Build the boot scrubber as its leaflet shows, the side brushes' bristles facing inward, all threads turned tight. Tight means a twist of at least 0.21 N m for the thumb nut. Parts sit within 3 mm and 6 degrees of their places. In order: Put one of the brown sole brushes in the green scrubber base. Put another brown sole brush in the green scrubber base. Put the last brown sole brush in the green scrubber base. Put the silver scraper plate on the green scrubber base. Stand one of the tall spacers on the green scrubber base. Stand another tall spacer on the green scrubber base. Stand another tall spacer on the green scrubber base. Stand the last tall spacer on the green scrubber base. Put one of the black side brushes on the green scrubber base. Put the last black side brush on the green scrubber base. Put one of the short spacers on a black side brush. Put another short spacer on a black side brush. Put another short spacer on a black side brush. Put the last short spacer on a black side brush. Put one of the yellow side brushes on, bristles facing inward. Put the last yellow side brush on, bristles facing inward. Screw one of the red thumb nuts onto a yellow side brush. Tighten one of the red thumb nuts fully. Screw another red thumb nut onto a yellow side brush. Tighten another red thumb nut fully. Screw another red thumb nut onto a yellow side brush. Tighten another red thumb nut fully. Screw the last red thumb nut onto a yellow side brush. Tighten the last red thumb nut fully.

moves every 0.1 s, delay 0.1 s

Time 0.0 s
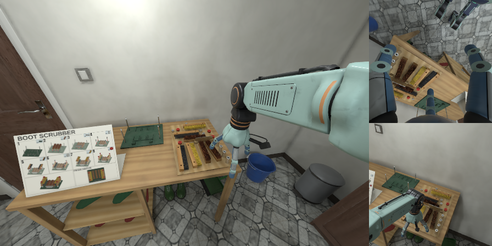C534 R547600331500600499404500471142t500418647i571541647m429541647e547518246 E483533

hold
R500498500
R500493500e500493500
R500487500e501486500
R500481500e501481500
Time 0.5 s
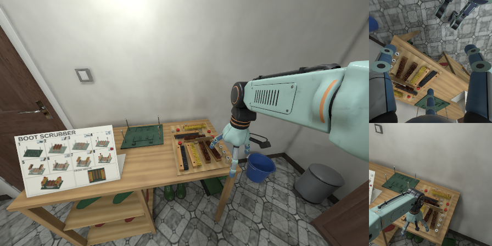C534 R547599332500600499404500471142t500418647i571541647m429541647e547519247 E483533

R500477500e501481499
R500475500e501481499
R500478501e501481500
R500480501e500481500
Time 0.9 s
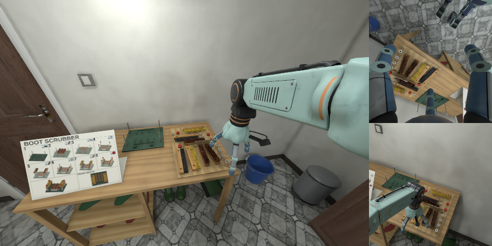C534 R546597332500600500404500471142t500418647i571541647m429541647e547519247 E483533

R500480501e500481500
R500479500e500480499
R500480500e500480499
R500479500e500479499
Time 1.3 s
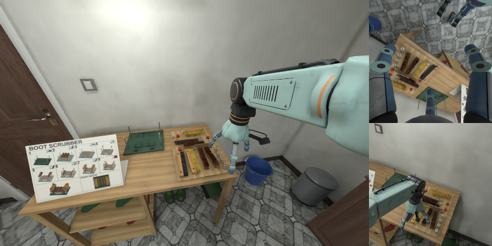C534 R546597333500600500404500471142t500418647i571541647m429541647e547519248 E483533

R499480501e500478500
R499480501e500478500
R500481501501500500500e500478500
R500481500e500477499
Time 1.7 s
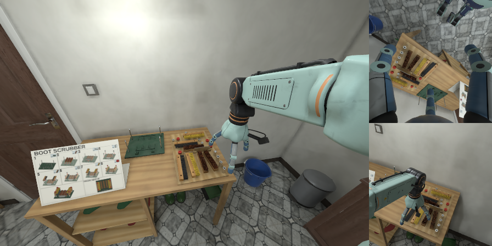C534 R546597334500600500404500471142t500418647i571541647m429541647e547519248 E483533

R500481499500500500500e501476501
R500486500e501476503
R501494500499500500500e500484503
hold
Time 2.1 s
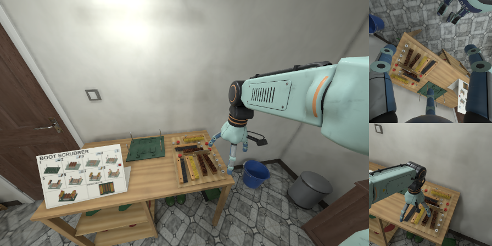C534 R546600334500600500404500471142t500418647i571541647m429541647e547519249 E483533

hold
hold
R500498499
hold
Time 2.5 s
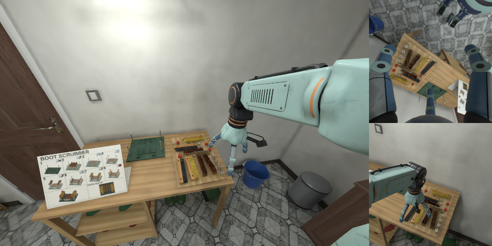C534 R546600334500600500404500471142t500418647i571541647m429541647e547518250 E483533

B502501500
B509503498
B519507494
B531512491
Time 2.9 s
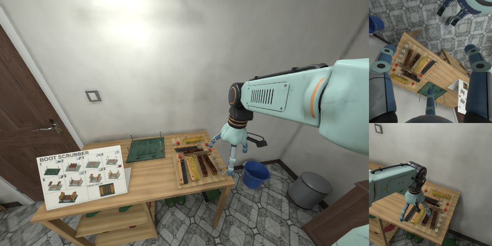C533 R546600334500600500404500471142t500418647i571541647m429541647e547518250 E483533

B541515489
B549518487
B554520485
B559522484
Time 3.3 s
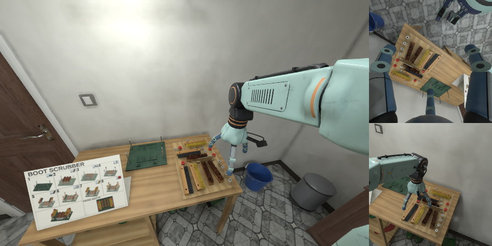C534 R546601334500600500404500471142t500418647i571541647m429541647e549517247 E483533

B561522483
R498500502 B559521484
B555520485
B549518486
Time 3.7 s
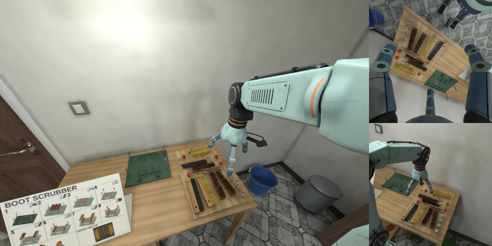C534 R546601334500600499404500471142t500418647i571541647m429541647e550517246 E483533

B542515488
B533512491
B522509494
B511504497
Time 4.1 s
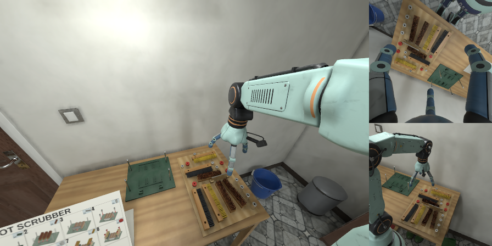C534 R546601334500600499404500471142t500418647i571541647m429541647e549517247 E483533

hold
hold
hold
hold
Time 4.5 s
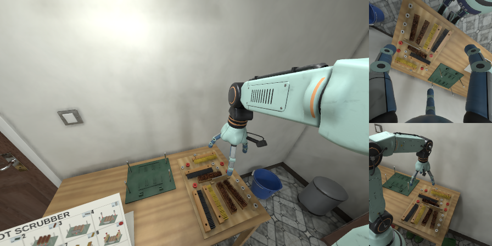C534 R546600334500600499404500471142t500418647i571541647m429541647e547518250 E483533

hold
hold
hold
E502503
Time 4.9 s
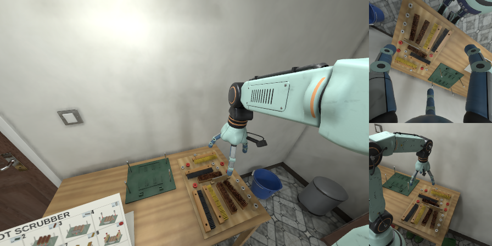C534 R546600334500600499404500471142t500418647i571541647m429541647e547517249 E483533

E513521
E530551
E548580
E558596
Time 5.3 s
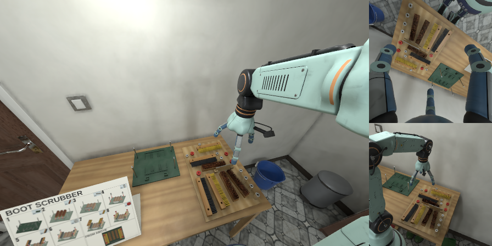C541 R554597331500600499403500478142t500418647i571541647m429541647e549514246 E487540

E555591
E539564
hold
hold
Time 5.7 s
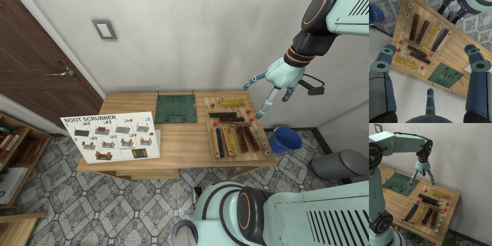C561 R575589321500600500400500499142t500418647i571541647m429541647e552506239 E499560

hold
hold
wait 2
R503513500t500502500i498499500m502499500
R507529500t500512500i490494500m510494500
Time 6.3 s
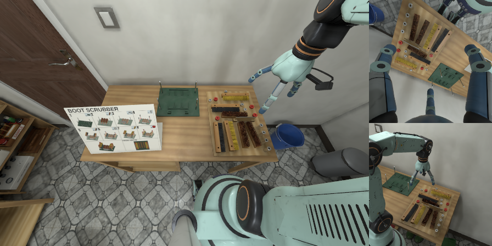C563 R576589320500600500400500500142t500418647i571541647m429541647e553506238 E500562

R510541500i490494500m510494500
R511549500t500510499i491495499m509495499
R512552500t500506499i491495499m509495499
R512552500t500505500i490495500m510495500
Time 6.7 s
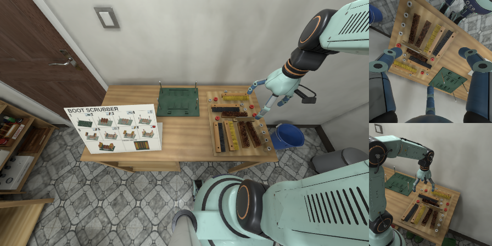C563 R580606320499600499400499500122t500431647i560534647m440534647e555506245 E500562

R512553500t500505500i489494500m511494500
R512552499t500507500i489494500m511494500
R513553499t500508500i490494500m510494500
R513553500t500509500i490494500m510494500
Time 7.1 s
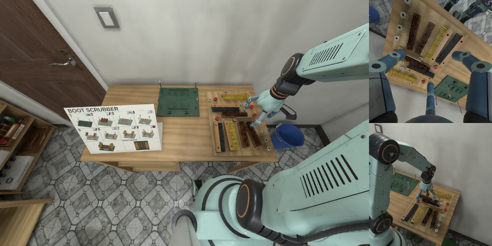C563 R585629319499600499400499500098t500438646i547528647m453528647e560509259 E500562

R512553500t500509500i490494500m510494500
R511549500t500509500i490494500m510494500
R508539500501500499500t500508500i496497500m504497500
R504528500t500512500i496498500m504498500
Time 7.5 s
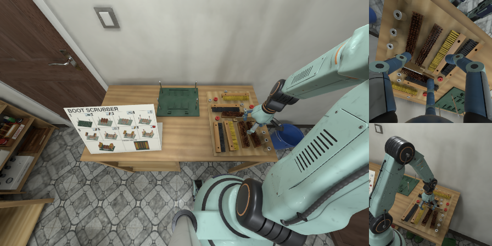C563 R591652319499600499400499500072t500449646i535521647m465521647e569517276 E500562

R501514500t500508500i499500500m501500500
R500504500t500506499i488493497m512493497
Rt500504500i499499500m501499500
Rt500509499i491495498m509495498
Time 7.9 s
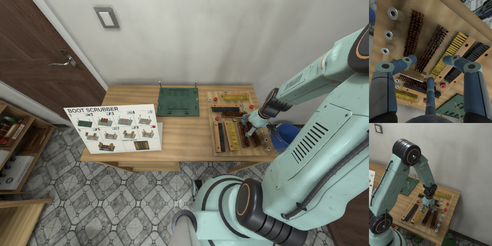C563 R592660319500600500400500500057t500460646i530518646m470518646e572521281 E500562

Rt500502500i505503501m495503501
hold
R500502500
R500511500t500499501
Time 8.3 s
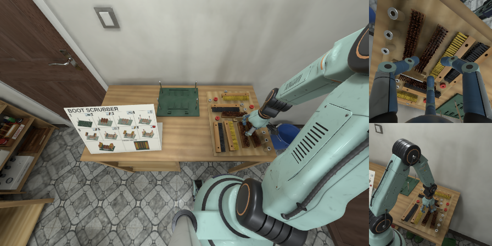C563 R592660319500600500400500500053t500464646i529517646m471517646e572521281 E500562

R500521500
R500526501
R500526500
R500522500
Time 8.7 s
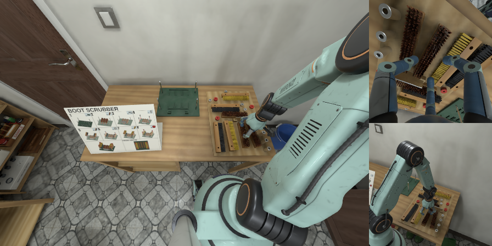C563 R592668319500600500400500500057t500463647i532518646m468518646e575526287 E500562

R500518500
R500515500
R500513500
R500507500
